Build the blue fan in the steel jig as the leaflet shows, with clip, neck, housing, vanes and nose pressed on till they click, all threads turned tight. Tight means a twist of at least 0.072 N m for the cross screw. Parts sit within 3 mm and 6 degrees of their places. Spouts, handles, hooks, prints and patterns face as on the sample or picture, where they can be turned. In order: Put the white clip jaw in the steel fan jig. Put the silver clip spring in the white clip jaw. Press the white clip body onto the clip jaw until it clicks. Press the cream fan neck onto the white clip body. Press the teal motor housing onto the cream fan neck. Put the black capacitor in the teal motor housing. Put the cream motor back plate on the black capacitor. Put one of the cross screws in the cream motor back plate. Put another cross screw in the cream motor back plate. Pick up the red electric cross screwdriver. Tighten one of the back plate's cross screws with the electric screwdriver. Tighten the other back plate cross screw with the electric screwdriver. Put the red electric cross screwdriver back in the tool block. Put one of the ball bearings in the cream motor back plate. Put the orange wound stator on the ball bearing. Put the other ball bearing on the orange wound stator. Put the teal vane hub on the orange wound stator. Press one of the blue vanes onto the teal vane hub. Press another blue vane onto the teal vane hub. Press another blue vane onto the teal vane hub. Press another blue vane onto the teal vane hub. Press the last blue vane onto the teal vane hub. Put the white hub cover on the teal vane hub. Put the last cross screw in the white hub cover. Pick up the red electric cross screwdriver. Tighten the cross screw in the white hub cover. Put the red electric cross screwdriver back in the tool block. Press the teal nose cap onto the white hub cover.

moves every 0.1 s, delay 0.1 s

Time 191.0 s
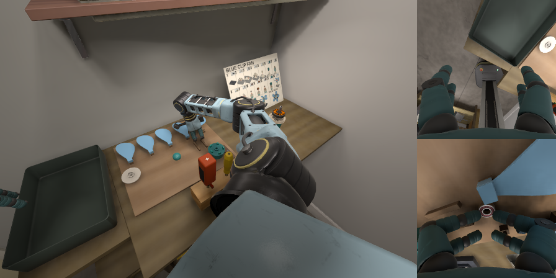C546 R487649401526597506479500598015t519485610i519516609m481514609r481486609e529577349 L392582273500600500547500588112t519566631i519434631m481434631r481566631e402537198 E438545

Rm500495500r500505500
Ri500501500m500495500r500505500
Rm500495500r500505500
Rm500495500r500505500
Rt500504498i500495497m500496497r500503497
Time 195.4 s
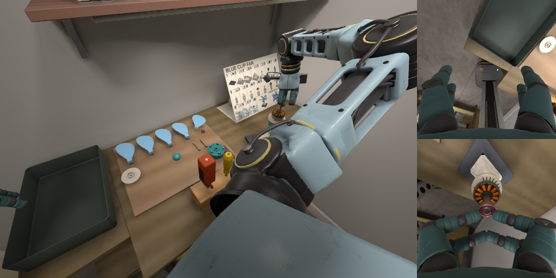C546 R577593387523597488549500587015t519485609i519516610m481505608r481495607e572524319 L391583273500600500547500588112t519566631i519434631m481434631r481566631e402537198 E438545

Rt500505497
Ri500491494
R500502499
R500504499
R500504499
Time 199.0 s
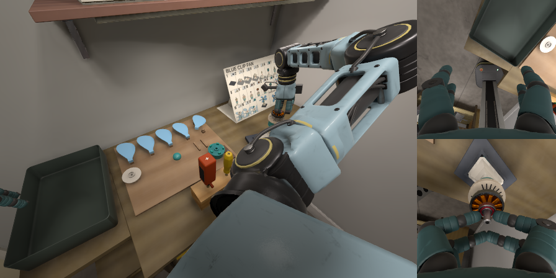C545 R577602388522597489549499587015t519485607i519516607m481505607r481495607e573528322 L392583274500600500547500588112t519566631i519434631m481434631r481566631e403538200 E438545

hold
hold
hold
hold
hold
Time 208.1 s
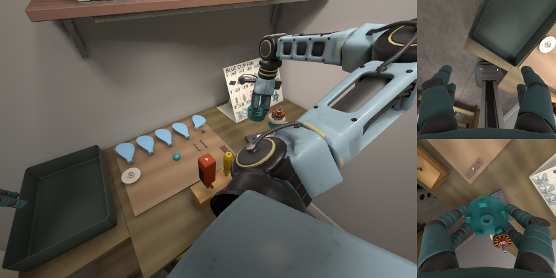C546 R549593384500600500521500598061t520462631i519540631m481538631r481461631e575524313 L391583273500600500547500588112t519566631i519434631m481434631r481566631e402537198 E438545

R550471511500520499500
R545482510500516499500
R533501507500511499500
R521518504500506499500
R510526502
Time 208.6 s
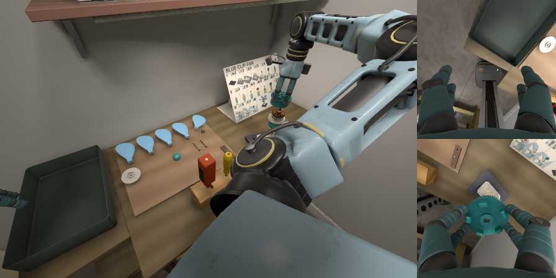C546 R570583389500600500546500589061t520462631i519540631m481538631r481461631e575524313 L391583273500600500547500588112t519566631i519434631m481434631r481566631e402537198 E438545

R504525500
R501516499
R500507498t499519497i501467492m501467492r501532493
Ri501467492m501467492r501532493
Ri501467492m501467492r501532493
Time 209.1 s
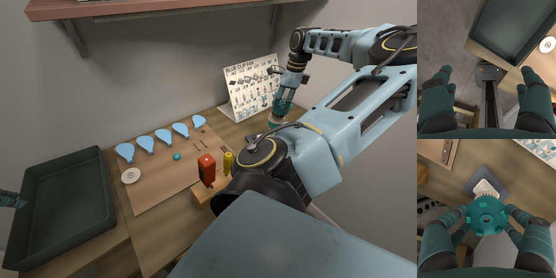C546 R572592390500600500548500588061t520462631i519540631m481538631r481461631e576526314 L391583273500600500547500588112t519566631i519434631m481434631r481566631e402537198 E438545

Ri501467492m501467492r501532493
Ri501467492m501467492r501532493
R500501499i501467492m501468492r501532493
R500504499i502467493m502468492r502532493
R500506498i502467493m502468492r502532493
R500506498i502467492m502467492r502532493
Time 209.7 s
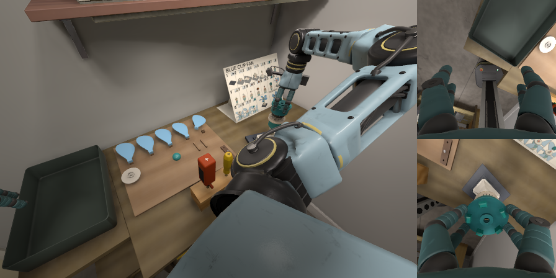C546 R572593390501600500548500588061t520462631i519540631m481538631r481461631e576527314 L391583273500600500547500588112t519566631i519434631m481434631r481566631e402537198 E438545

R500505498i502467492m502467492r502532493
R501505499i502467492m502467492r502532493
R501505499i502467493m502468492r502532493
R501505499i502467493m502468492r502532493
R500505498i502467492m502468492r502532492
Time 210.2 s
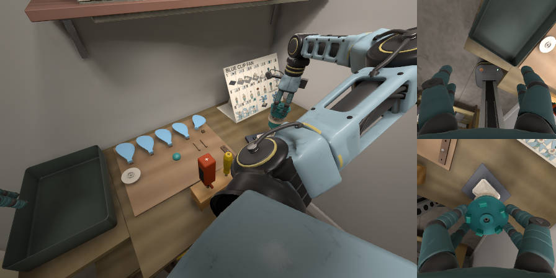C546 R572596390501600500548500588061t520462631i519540631m481538631r481461631e576527315 L391583273500600500547500588112t519566631i519434631m481434631r481566631e402537198 E438545

R500505498i502467492m502467492r502532493
R500505498i502467492m502467492r502532493
R501505498i502467492m502467492r502532493
R501505499i502467492m502468492r502532492
R500505499i502467492m502468492r502532492
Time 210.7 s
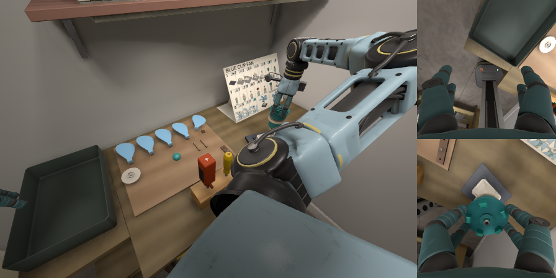C546 R572598390501600500548500588061t520462631i519540631m481538631r481461631e576528315 L391583273500600500547500588112t519566631i519434631m481434631r481566631e402537198 E438545

R500505499i502467493m502468492r502532493
R500507499i502467492m502468492r502532493
R501508499i502467492m502467492r502532493
R501510499i502467492m502468492r502532493
R501500500i502467492m502468492r502532493
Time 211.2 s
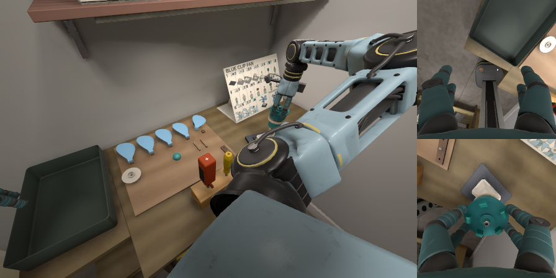C545 R572599391501600501548499588061t520462631i519540631m481538631r481461631e577529316 L392583274500600500547500588112t519566631i519434631m481434631r481566631e402538199 E438545

hold
hold
hold
hold
hold
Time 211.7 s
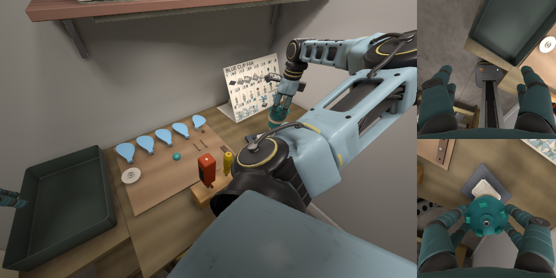C546 R572599391501600500548500588061t520462631i519540631m481538631r481461631e577529316 L391583274500600500547500588112t519566631i519434631m481434631r481566631e402537198 E438545

hold
Rt499516498i500473495m500473495r500527495
Rt499508501i500482500m500483500r500517500
Rt499494503i500503504m500500503r500500503
Rt499477501i500516502m500517502r500483502
Rt499477500i500522500m500524500r500478500
Ri500519498
Rt500490498i500515497m500516497r500485497
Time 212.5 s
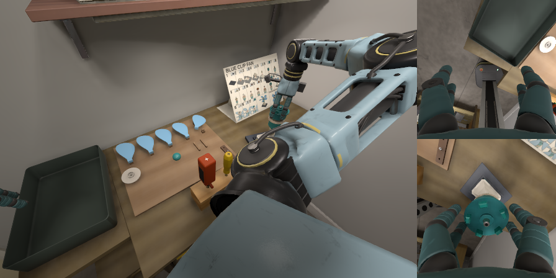C546 R572599390501600500548500588091t519444633i519551634m481550634r481449634e576529315 L391583273500600500547500588112t519566631i519434631m481434631r481566631e402537198 E438545

hold
hold
R500490498t500511500i500490500m500490500r500510500
R500480499i500489500m500488500r500512500
R497469499500499500500t500511500i500489500m500489500r500511500
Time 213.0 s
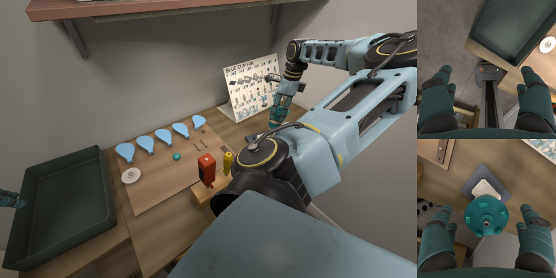C546 R572598390501600500548500588111t519436631i519564632m481564631r481437631e576528315 L391583273500600500547500588112t519566631i519434631m481434631r481566631e402537198 E438545

R492466501500496500500t500510499i500490499m500490499r500510499
R480476505500490500500t500510499i500490499m500489499r500511499
R467491509500483499500t500511495i500490497m500489495r500511495
R455510513499474498500t500513487i500489490m500488488r500512488
R448523516499468497500t500516482i500485484m500483482r500517482
